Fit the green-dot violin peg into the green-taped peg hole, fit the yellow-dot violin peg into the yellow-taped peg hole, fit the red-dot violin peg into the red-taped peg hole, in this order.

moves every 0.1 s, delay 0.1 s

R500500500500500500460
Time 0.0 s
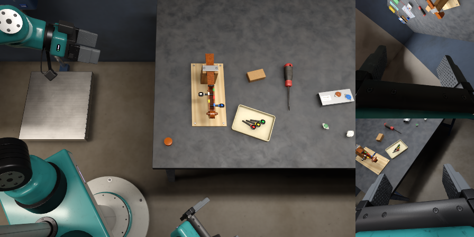C571 R529672247570549553562496422094 L449663359589545503472550582094

R505501503500501501460
R513502508500502503460
R525506517500504506460
R536509525500506509460
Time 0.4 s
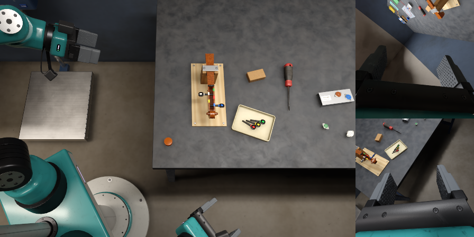C571 R533673250569551551560498420070 L449663359589545503472550582094

R542513532499507510460
R543515536499508510460
R542519540499509510465
R539522541498510510500
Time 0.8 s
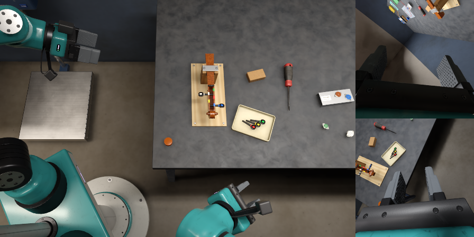C571 R551679265566562543551506414034 L449663359589545503472550582094

R535525542498510510500
R533528544499511509500
R529530546498511508500
R525533547498511508500
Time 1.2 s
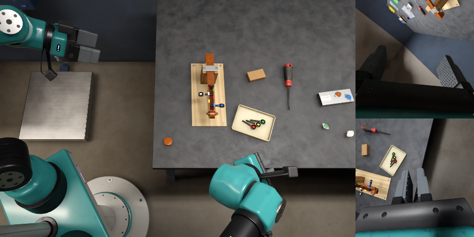C571 R566690283561572531535510407012 L449663359589545503472550582094

R520535547498511507500
R516536545497511506500
R512539547497511506500
R508542546497512506500
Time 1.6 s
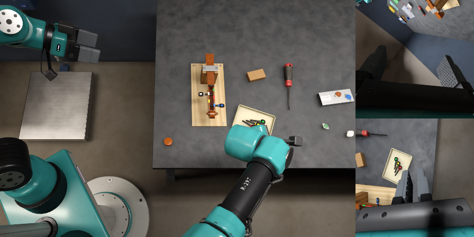C571 R575706304557580518518509402012 L449663359589545503472550582094

R504543545497512505500
R501545544497512504500
R496544542497512503500
R493542538497511503500
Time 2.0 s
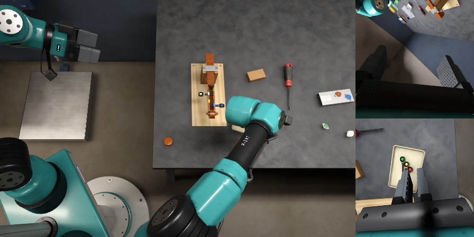C571 R576725323553585504500505400012 L449663359589545503472550582094

R491538533497509502500
R492532525498508501500
R493524518498506501500
R495514510499503501500
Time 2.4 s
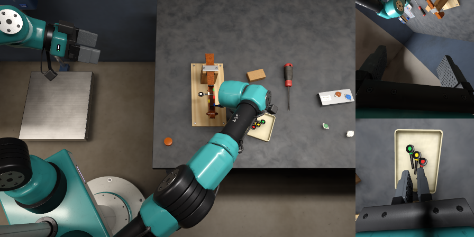C571 R572741336550587494486501401012 L449663359589545503472550582094

R497507506500502500500
R499503502
hold
hold
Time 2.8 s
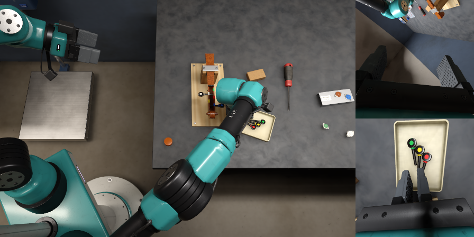C571 R571744338549587492483500401012 L449663359589545503472550582094

R502500500500500500514
R510503499
R521507498
R533511496500499500500
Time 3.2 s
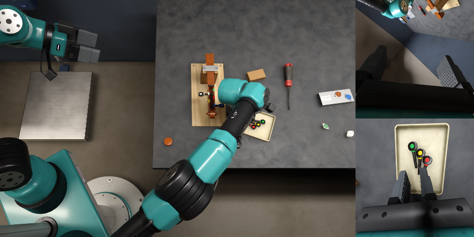C571 R574744338549587492483500401025 L449663359589545503472550582094

R540514494
R536516493499499500500
R525516494
R514515496
